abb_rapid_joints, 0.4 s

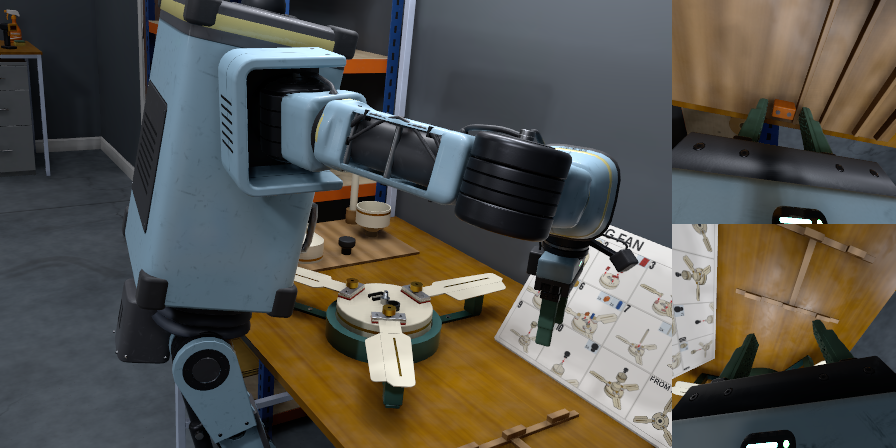R joints 103 73 -107 115 -96 77 -88, 381 -379 205, 0 0 -100, -76 -65 0, 74. L joints 82 88 -118 93 86 -44 108, 262 583 33, 0 -1 -100, -98 -19 0, 43. Torso joints 506. Base. Camera -259 -1112 668, 34 88 -34, 94 -34 6
T_ROB_R: MoveAbsJ [103.0,72.6,-106.6,115.2,-95.6,76.8,-87.6], vmax, fine, tool0;
T_ROB_R: g_MoveTo 73.7;
T_ROB_L: MoveAbsJ [81.9,87.7,-117.5,93.2,86.4,-44.3,107.9], vmax, fine, tool0;
T_ROB_L: g_MoveTo 43.1;
Set_torso [506.2];
Set_base [0.0,0.0,0.0];

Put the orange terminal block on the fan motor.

T_ROB_L: MoveAbsJ [81.9,87.7,-117.5,93.3,86.4,-44.3,108.4], vmax, fine, tool0;
T_ROB_L: g_MoveTo 14.1;
Set_base [0.1,0.1,0.0];
